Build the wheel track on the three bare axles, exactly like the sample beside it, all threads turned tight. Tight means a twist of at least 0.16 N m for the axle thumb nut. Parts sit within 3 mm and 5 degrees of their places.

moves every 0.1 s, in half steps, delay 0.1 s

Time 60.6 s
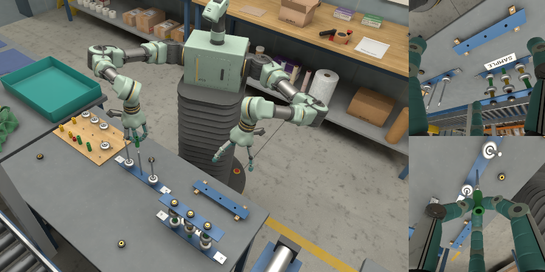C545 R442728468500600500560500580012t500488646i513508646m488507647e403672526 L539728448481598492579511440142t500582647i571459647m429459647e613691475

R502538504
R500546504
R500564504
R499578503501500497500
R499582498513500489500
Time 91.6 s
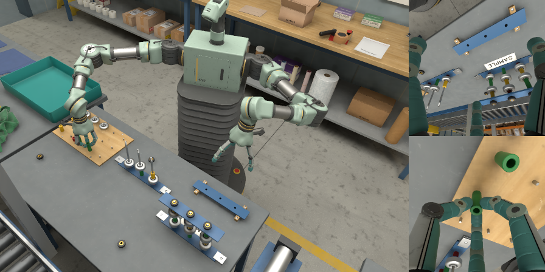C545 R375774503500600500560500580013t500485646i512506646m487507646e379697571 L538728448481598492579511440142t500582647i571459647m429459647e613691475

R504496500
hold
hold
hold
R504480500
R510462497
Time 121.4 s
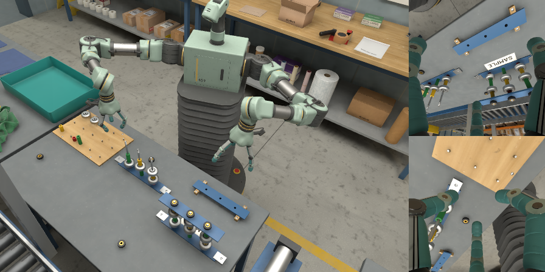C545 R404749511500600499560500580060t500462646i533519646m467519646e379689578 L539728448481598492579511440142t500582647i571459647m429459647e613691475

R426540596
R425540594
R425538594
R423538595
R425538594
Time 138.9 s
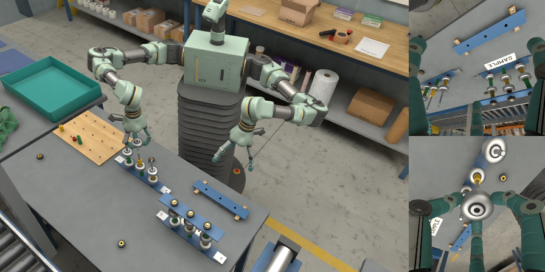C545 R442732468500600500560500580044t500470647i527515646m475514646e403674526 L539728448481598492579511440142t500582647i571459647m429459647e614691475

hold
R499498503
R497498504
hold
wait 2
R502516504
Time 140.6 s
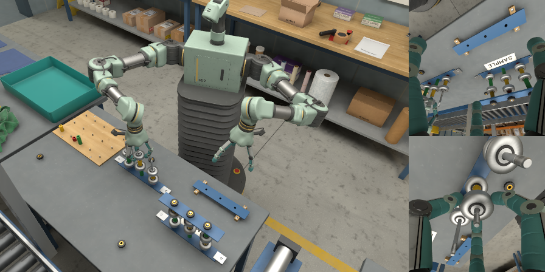C545 R442754468500600500560500580044t500470647i527515646m475514646e401687525 L539728447481598492579511440142t500582647i571459647m429459647e613691475

R502510504t500499500i501500500m499500500
Rt500498500i502501500m498501500
Rt500497500i503501500m498502500
Rt500496500i504502500m497502500
Rt500493500i506503500m492505500
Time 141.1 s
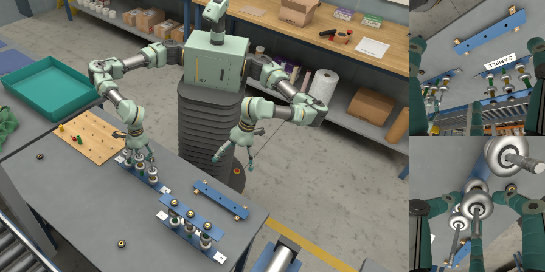C545 R442756468500600500560500580050t500466647i530517646m473515647e401688525 L539728448481598492579511440142t500582647i571459647m429459647e613691475

Ri504503500m493504500
Ri503502500
hold
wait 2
R501482502t500509500i493496500m508496500
R499462503t500512500i490494500m511494500
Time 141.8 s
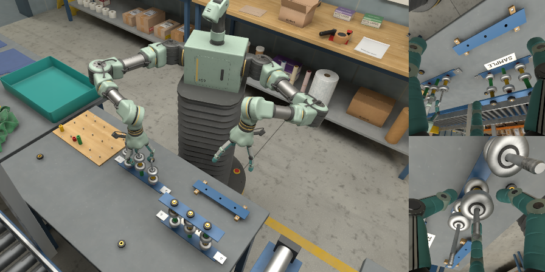C545 R442756468500600500560500580063t500460647i534520646m466520647e401688525 L539728448481598492579511440142t500582647i571459647m429459647e613691475

R494438505t500512500i490494500m511494500
R486428511t500511500i490494500m510494500
R477430518t500503499i496498499m504498499
R467442525t500503500i498499500m503498500
R446454535t500502499i498499499m502499499
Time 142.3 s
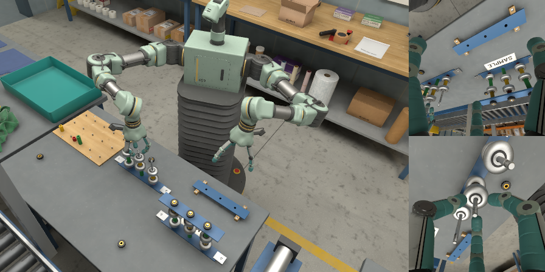C545 R439743470500600500560500580034t500475646i522512646m479512646e399680529 L539728448481598492579511440142t500582647i571459647m429459647e613691475

R425464547t500506499i494497499m506496498
R406474559t500501500i499500500m501499500
R395486568t500503499i496498499m505497498
R390492571t500498501i501500501m498501501e455496591
R388496572t500499501
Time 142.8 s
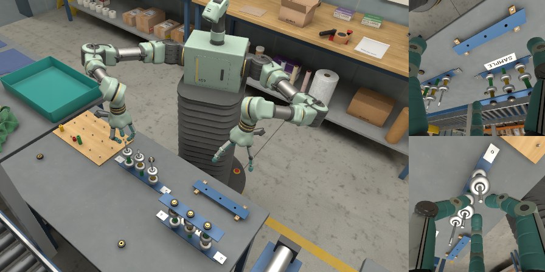C545 R423737479500600500560500580027t500479646i519511646m482510646e390678542 L539728448481598492579511440142t500582647i571459647m429459647e613691475

R390496571
R390496571
R390500571
R390504571
R392514570
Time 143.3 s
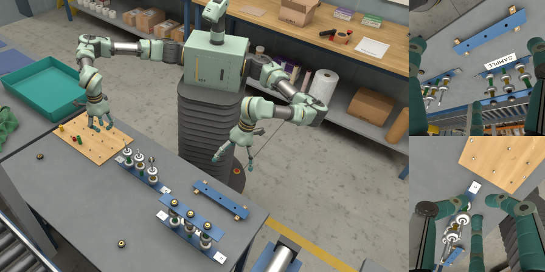C545 R398737495501600499560500580029t500478647i520511646m481511646e382680564 L539728448481598492579511440142t500582647i571459647m429459647e613691475

R393518567
R395528568
R394534566
R395540568
R396542566
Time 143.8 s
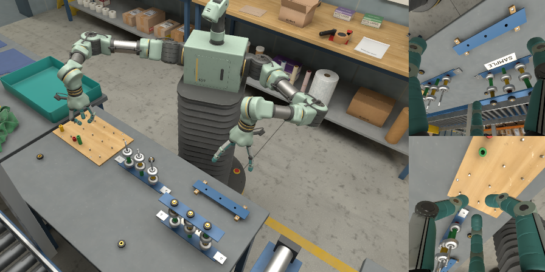C545 R374742510501600500560500580029t500478647i520511646m481511646e379686581 L538728448481598492579511440142t500582647i571459647m429459647e613691475

R399542566
R398542565
R399542566
R399544566
R405550561
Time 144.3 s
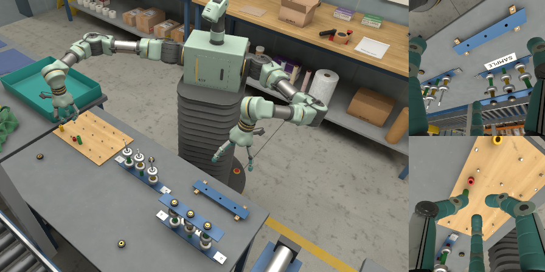C545 R350753524501600500560500580029t500478647i520511646m481511646e378691589 L538728448481598492579511440142t500582647i571459647m429459647e613691475

R413558555
R439560540
R464554526e500506478
R487532511
hold
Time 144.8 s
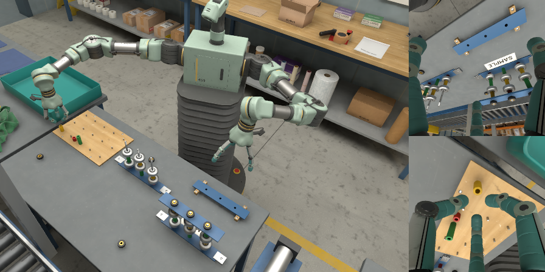C545 R332767535501600500560499580029t500478647i520511646m481511646e378694587 L538728448481598492579511440142t500582647i571459647m429459647e614691475

hold
hold
R503496501
R503500501
R503516501
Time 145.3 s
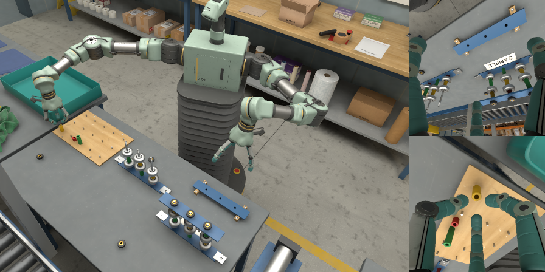C545 R332768535500600500560500580029t500478647i520511646m481511646e378694587 L539728448481598492579511440142t500582647i571459647m429459647e614691475

R503534501t500505500i497498500m503498500
R503548501i496498500m504498500
R503550501t500505500i496498500
R503534501t500505500i496498500m504498500
Rt500505500i496498500m504498500
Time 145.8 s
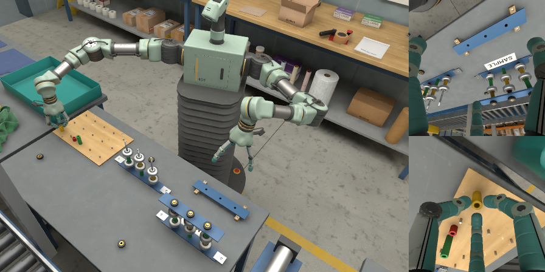C545 R332776535500600500560500580021t500482647i517509646m484509646e378696584 L538728448481598492579511440142t500582647i571459647m429459647e614691475

Rt500505500i496498500m504498500
Rt500505500i496498500m504498500
Rt500502499i498499499m502499499
Rt500505497i494496496m506496496
Rt500508495i490494494m510494494
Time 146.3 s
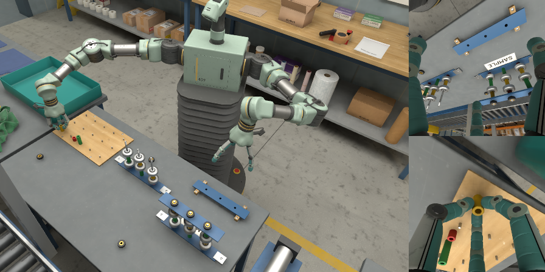C545 R332778535500600500560500580014t500487647i514508647m486508647e378697584 L538728448481598492579511440142t500582647i571459647m429459647e614691475

Rt500509495i489494494m511493494
hold
R505494502
hold
R505494502
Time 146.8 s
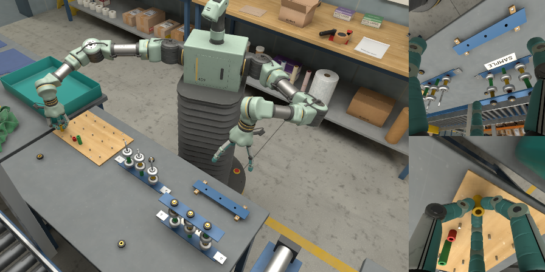C545 R332778535500600500560500580012t500488646i513507646m487508646e378697584 L538728448481598492579511440142t500582647i571459647m429459647e614691475

hold
hold
R504480500
R512462497
R534446484
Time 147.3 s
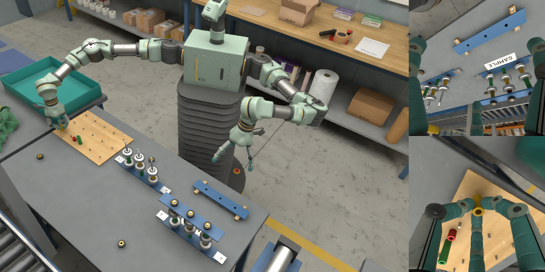C545 R332777535500600500560500580012t500488646i513507646m487508646e378696584 L538728448481598492579511440142t500582647i571459647m429459647e614691475

R560442469
R584442453
R596446445t500506497i488496494m512496494
R602448440
R606448438
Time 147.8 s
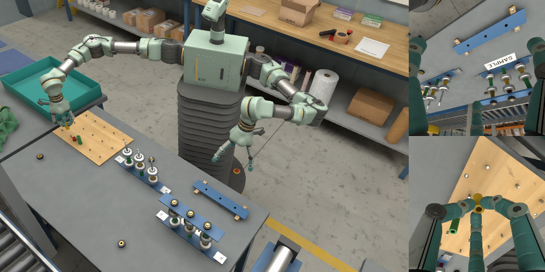C545 R345766528500600500560500580012t500489646i513507646m486507646e378694589 L539728448481598492579511440142t500582647i571459647m429459647e614691475

R606448438
R606448440e501474462 Le495500498
R605450441
R605448441
R605450441
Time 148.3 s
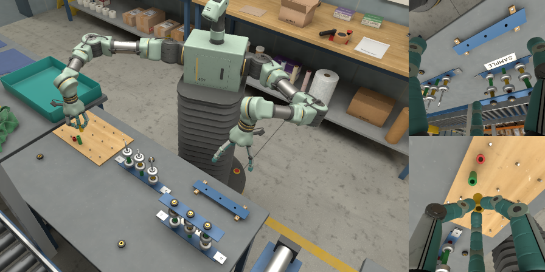C545 R368755514500600500560500580012t500489646i513507646m486507646e378690584 L538728448481598492579511440142t500582647i571459647m429459647e613691475

R606448440
R606450440i488496494m513496494
R606450440e516460423
R605450441e521460419
R605448441
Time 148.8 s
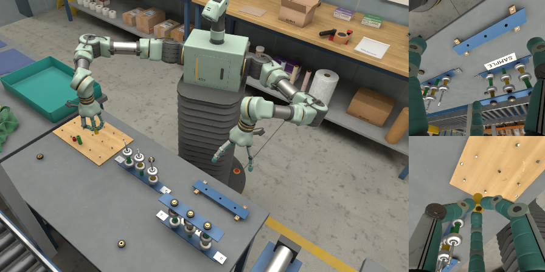C545 R391745500500600500560500580012t500489645i513507646m486507646e380683570 L538728448481598492579511440142t500582647i571459647m429459647e613691475

R605448441
R605450441t500505498i488497494
R603452442
R597452444
R582460454
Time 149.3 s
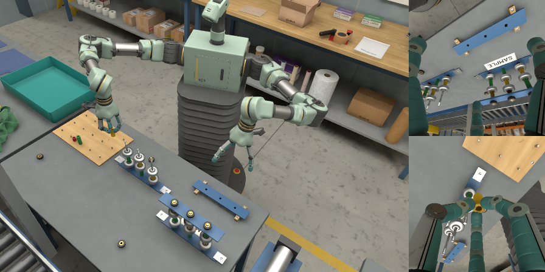C545 R416733485500600500560500580012t500489646i513507646m486507646e389674548 L539728448481598492579511440142t500582647i571459647m429459647e613691475

R561468466i487496494m514497493
R536482483
R515490495
R503496501
hold
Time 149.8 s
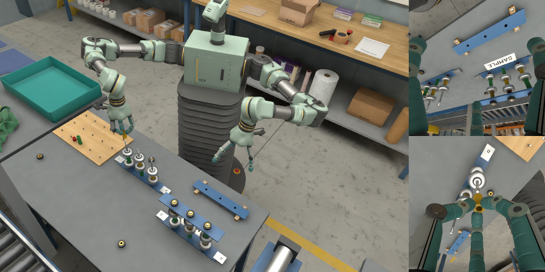C545 R426728479500600500560500580012t500489646i513507646m487508646e393671541 L539728448481598492579511440142t500582647i571459647m429459647e613691475

hold
Rt500504498i487497494
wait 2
R499500503
Rt500503499
hold
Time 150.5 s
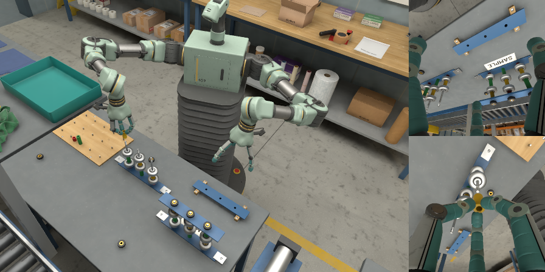C545 R426728479500600500560500580012t500489646i513507646m487508646e393671541 L539728448481598492579511440142t500582647i571459647m429459647e613691475

hold
R501512502m513496493
R501524502
R501532502
R501528502
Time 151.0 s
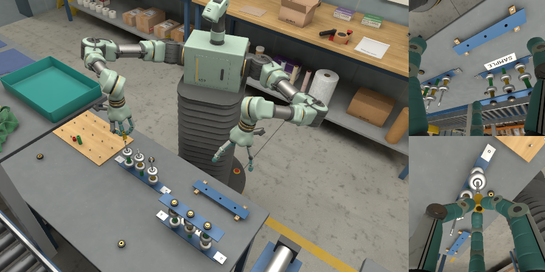C545 R426730479500600500560500580012t500489646i513507646m487508646e392672541 L539728448481598492579511440142t500582647i571459647m429459647e613691475

R501530502
R501536502i486498493
R501552502
R501564502
R501562502i487497494
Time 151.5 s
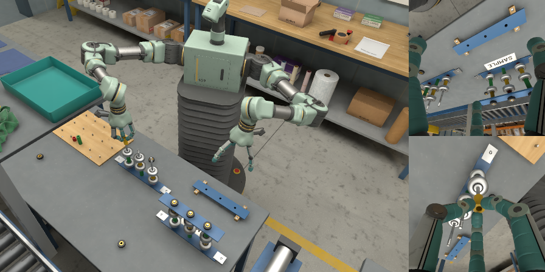C545 R426739479500600500560500580012t500489646i513508646m487508646e391677540 L539728448481598492579511440142t500582647i571459647m429459647e613691475

R501548502t500502499i490498496m511497495
R502524504t500501500i497499499m504499499
R502508504t500499500i501500500m499500500
Rt500498500i502501500m498501500
Rt500496500i503502500m498502500
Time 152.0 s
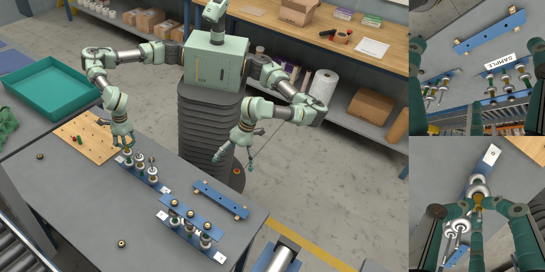C545 R426749479500600500560500580014t500488646i514508646m485508647e391683540 L539728448481598492579511440142t500582647i571459647m429459647e613691475

R501498502t500495500i503503500m497503500
Rt500492500i504503500m495503500
Rt500493500i503502500m497501500
hold
hold
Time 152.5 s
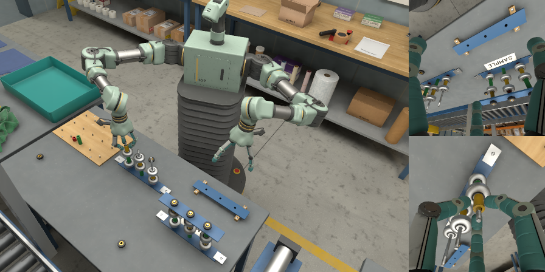C545 R426749479500600500560500580026t500480646i518511646m481511646e391683540 L539728448481598492579511440142t500582647i571459647m429459647e613691475

Ri501500500
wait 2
R501476502500498500500
R495454504500496500500
R480432514500488500500
R458428527500482500500
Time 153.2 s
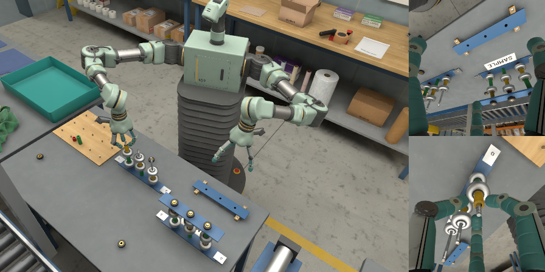C545 R425744479500600500559500581029t500478646i519511646m480511647e391681540 L539728448481598492579511440142t500582647i571459647m429459647e613691475

R428446544500474500500
R403468556500468500500
R386494564500462500500
R383508565500460500500
R385520564501458502500
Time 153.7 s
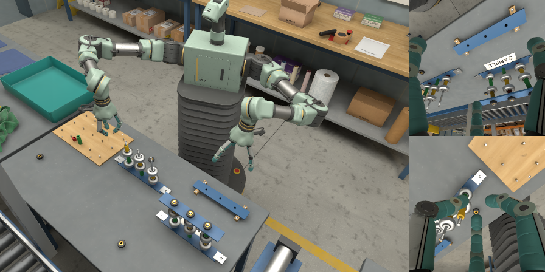C545 R407736489500600500539500592029t500478646i519511646m480511647e385677554 L539728448481598492579511440142t500582647i571459647m429459647e613691475

R389528565501458502500
R390540562501456502500e483522566
R394550562500456500500e486528558
R399560558500456500500e489528552
R403568556498458501500
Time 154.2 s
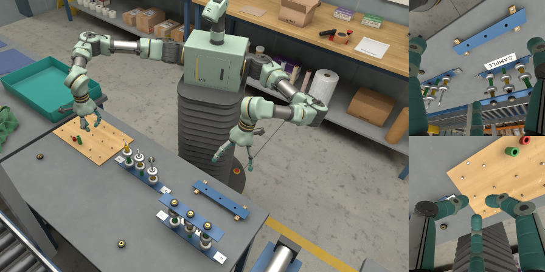C545 R382745503501600500507500600029t500478646i519511646m480511647e380682572 L539728448481598492579511440142t500582647i571459647m429459647e613691475

R404574555499458503500
R406574554499460503500
R410574552501464502500
R417574549501468502500
R436566538501476502500
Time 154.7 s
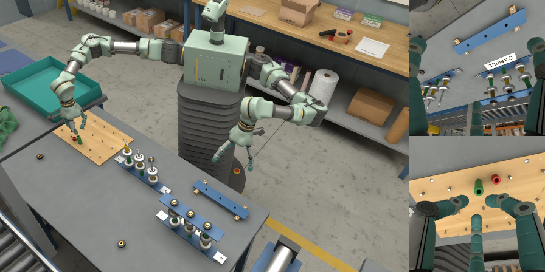C545 R358764515501600500475500597029t500478646i519511646m480511647e378690581 L538728448481598492579511440142t500582647i571459647m429459647e613691475

R458556527498482501500
R480532514
hold
hold
hold
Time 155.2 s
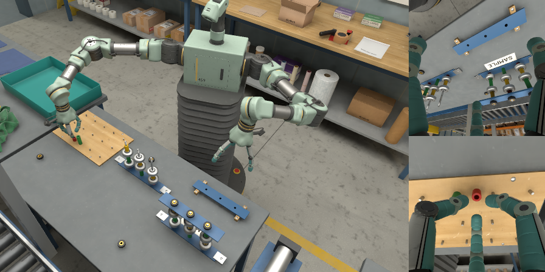C545 R352772519500600500467500595029t500478646i519511646m480511647e378693582 L538728448481598492579511440142t500582647i571459647m429459647e613691475

hold
hold
hold
R504496500
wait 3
R504514503500504500500
R504534503500508500500t500504500i497498500m504498500
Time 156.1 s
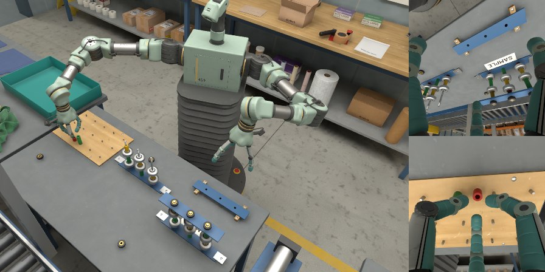C545 R352772518500600500468501595029t500478646i519511646m480511647e378693582 L538728448481598492579511440142t500582647i571459647m429459647e613691475

R504550503501512502500i496498500
R503550501501510502500t500504500i496498500m504498500
R503532501t500504500i496497500m505498500
Rt500504500i496497500m504498500
Rt500504500i496497500m504498500
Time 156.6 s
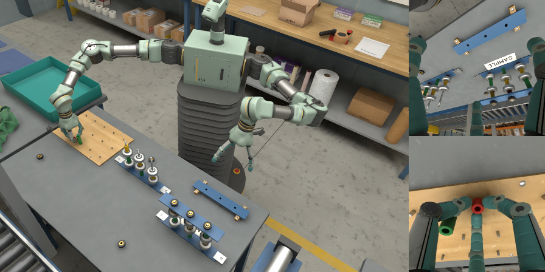C545 R352782519500600500474499596018t500483646i515509647m485508647e378695579 L538728448481598492579511440142t500582647i571459647m429459647e613691475

R503496501t500504500i496498500m505497500
Rt500501499i497499498m503498498
Rt500504498i493496496m507496496
Rt500507495i489494493m510494493
R501494502t500506497i493496496m507496496
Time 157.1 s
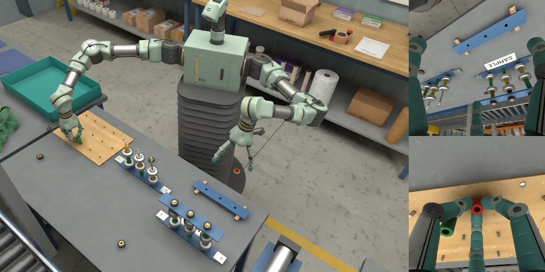C545 R352782518500600500474500596013t500485646i513507646m488507646e378696579 L538728448481598492579511440142t500582647i571459647m429459647e613691475

R502478504500502500500
R504458503t500505498
R510430497500508500500m507497497
R520408490500512500500
R539396479500520500500
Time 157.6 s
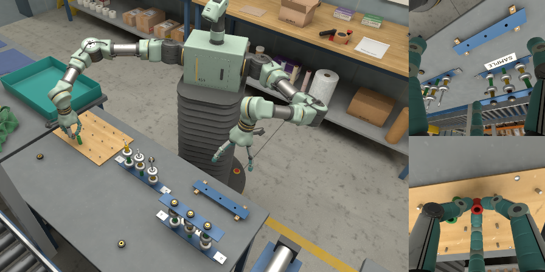C545 R353774518500600500476500597013t500485646i513507646m488507646e378694581 L538728448481598492579511440142t500582647i571459647m429459647e613691475

R560396469500524500500e503468496
R580406459500526500500t500506498i491495496m508496496e503466483
R594418450500528500500e504464467
R599428448500530500500t500506497
R604432443500530500500
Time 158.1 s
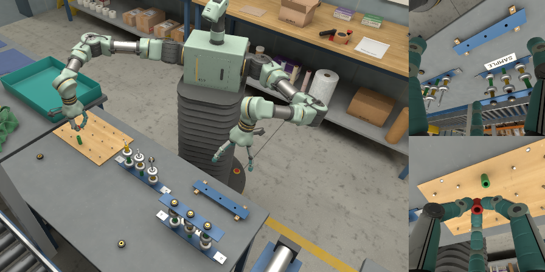C545 R368754510500600500495500600013t500486646i513507646m488507646e379688581 L539728448481598492579511440142t500582647i571459647m429459647e613691475

R602434444500530500500
R604436443501532497500i491494495m509496495
R606440443501532497500t500506497
R609446441499532498500
R612456442500532500500i490495495
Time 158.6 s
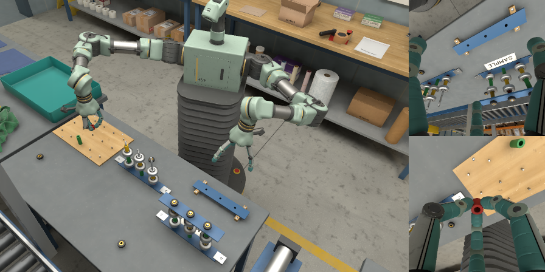C545 R390740497500600500519500598012t500486646i513507646m488507646e381680569 L538728448481598492579511440142t500582647i571459647m429459647e613691475

R614466441500532500500e531472412
R615476438500532500500e537474407
R616482437499532498500
R616486437499530498500
R616488437499528498500
